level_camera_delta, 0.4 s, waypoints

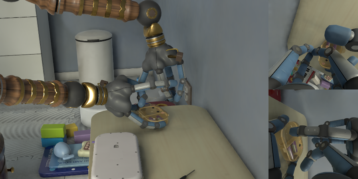R 55 435 1116, 89 21 40, 44 -64 -63, 191, tips 0 -101 178, -26 0 113, 0 109 179, -93 3 179. L 108 439 1125, 25 97 -6, -26 0 -97, 1, tips 0 6 175, 16 4 181, 0 -14 179, -104 0 179. Camera 846, -1 34 94, 100 3 0

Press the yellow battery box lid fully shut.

R501500500501500501485t500505501i500500500m500500500r504494500 L500514500499500496501t500499500i498502499m499500500r499500500
